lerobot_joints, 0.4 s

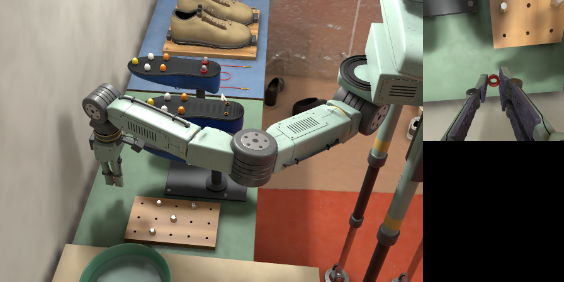R joints -52 99 90 75 -98 -92 -19, 819 144 844, 0 0 -100, 9 100 0, 18. Torso joints 600. Base. Camera 467 1027 1869, 9 -71 -70, -99 -12 0
{"j1.pos": -51.6, "j2.pos": 98.7, "j3.pos": 90.2, "j4.pos": 75.2, "j5.pos": -98.5, "j6.pos": -91.9, "j7.pos": -18.6, "grip.pos": 15, "t1.pos": 599.7, "forward.pos": 0.0, "left.pos": 0.0, "turn_left.pos": 0.0}

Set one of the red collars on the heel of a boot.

{"j1.pos": -50.3, "j2.pos": 106.6, "j3.pos": 85.6, "j4.pos": 71.1, "j5.pos": -104.6, "j6.pos": -99.4, "j7.pos": -17.5, "grip.pos": 13, "t1.pos": 599.5, "forward.pos": -0.1, "left.pos": 0.1, "turn_left.pos": 0.0}
